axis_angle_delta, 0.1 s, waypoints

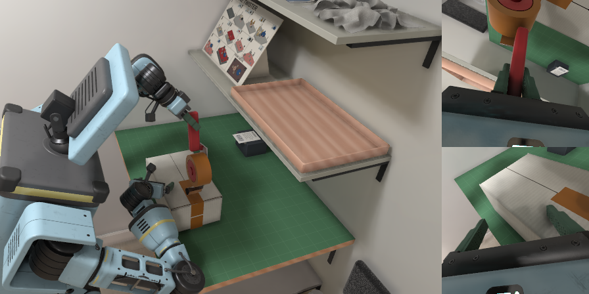R 386 123 957, 49 73 -47, 84 -54 3, 110. L 501 53 1228, 62 -17 -77, -4 97 -25, 22. Base. Camera 146 -892 1861, 35 74 -58, 92 -39 7

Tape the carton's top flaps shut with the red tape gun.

right position: 0.0 0.0 -0.3; rotation: 0.42 0.90 -0.08 1.3
left position: 0.4 -9.6 -0.2; rotation: 1.00 0.04 -0.03 9.3; gripper: 0.0
base: 0.0 0.0 0.0
